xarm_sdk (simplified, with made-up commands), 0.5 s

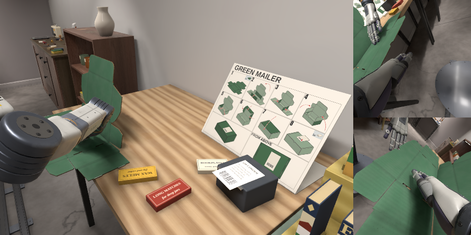R 422 -141 790, 1 -3 -100, -9 100 -3, 31, tips 56 104 74, 27 144 97, 4 157 98, -18 145 97, -40 123 85. L 182 91 733, -7 -1 -100, -65 76 4, 30, tips 55 -104 75, 27 -143 97, 5 -153 102, -17 -142 101, -40 -121 88. Base. Camera 209 -900 1293, 56 70 -44, 78 -63 0
right.set_servo_cartesian([422.0, -140.6, 789.7, -178.5, 0.5, -174.6])
right.set_gripper_position(277)
right.move_thumb(55.8, 104.0, 74.2)
right.move_index(26.7, 144.1, 96.5)
right.move_middle(3.8, 156.5, 98.3)
right.move_ring(-17.9, 145.4, 97.0)
right.move_little(-40.3, 122.5, 85.1)
left.set_servo_cartesian([182.2, 90.5, 733.1, 177.7, -3.2, -139.0])
left.set_gripper_position(262)
left.move_thumb(55.0, -103.6, 74.7)
left.move_index(27.2, -143.1, 96.9)
left.move_middle(4.6, -153.4, 102.3)
left.move_ring(-17.0, -141.9, 101.3)
left.move_little(-39.5, -120.9, 87.9)
base.move(0.0, 0.0, 0.0)

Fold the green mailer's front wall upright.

right.set_servo_cartesian([421.0, -142.4, 784.1, -176.8, 0.1, -174.5])
right.set_gripper_position(136)
right.move_thumb(55.5, 103.3, 74.9)
right.move_index(26.7, 144.1, 95.5)
right.move_middle(5.1, 150.2, 104.7)
right.move_ring(-18.1, 144.6, 97.6)
left.set_servo_cartesian([197.0, 86.1, 774.3, 179.9, -0.8, -141.9])
left.set_gripper_position(260)
left.move_thumb(55.8, -103.3, 74.7)
left.move_index(26.5, -143.2, 96.8)
left.move_ring(-17.3, -145.0, 97.3)
left.move_little(-39.8, -122.6, 85.3)
